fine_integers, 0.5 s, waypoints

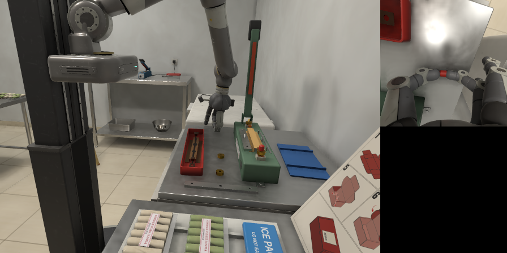R 483 268 6, -11 2 -99, -17 98 4, 11, tips 0 -20 158, 30 97 176, 0 14 159, -30 95 177. Base. Camera 471 -794 366, -9 94 -32, 99 11 3
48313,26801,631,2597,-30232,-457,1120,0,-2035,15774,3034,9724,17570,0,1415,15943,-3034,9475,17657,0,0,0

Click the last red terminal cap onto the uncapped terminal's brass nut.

48313,26801,631,2597,-30230,-453,1504,0,-2301,15785,3034,9692,17585,0,1654,15947,-3034,9467,17664,54,0,0
